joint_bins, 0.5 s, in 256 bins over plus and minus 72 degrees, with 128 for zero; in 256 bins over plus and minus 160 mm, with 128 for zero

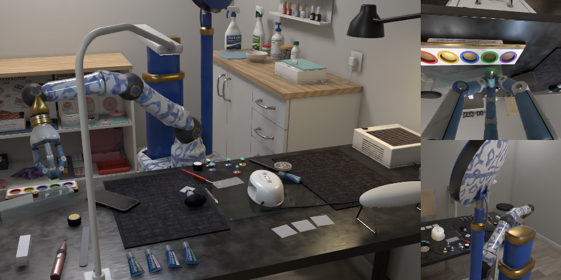R joints 76 43 -11 50 41 85 -140, 294 -569 819, 56 2 -83, 49 80 35, 1, tips 0 -9 146, 7 5 146, -7 4 146. Torso joints 228. Base. Camera 1664 -792 1418, -82 46 -35, 49 87 0

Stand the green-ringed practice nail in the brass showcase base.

121 127 123 127 119 126 134 0 128 128 128 128 128 128 128 127 128 128 128 128 128
